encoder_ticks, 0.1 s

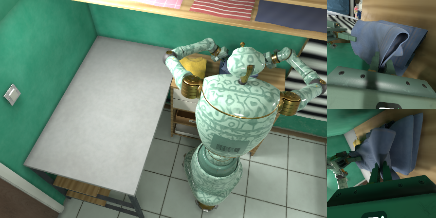R joints 73 44 -71 85 -83 73 2, 536 -126 129, -3 77 -63, 3 -63 -78, 9. L joints 79 39 -81 92 124 -59 58, 524 51 128, 2 -73 -68, -3 68 -73, 14. Torso joints 300. Base. Camera -782 162 1501, 52 14 -84, 23 -97 -2
2874,2553,1237,3011,1106,2878,2070,9,2949,2487,1121,3093,3460,1372,2705,14,300,0,0,2048

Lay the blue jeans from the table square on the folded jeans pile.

2872,2554,1235,3011,1103,2875,2069,6,2948,2486,1118,3092,3454,1372,2704,7,300,0,0,2048
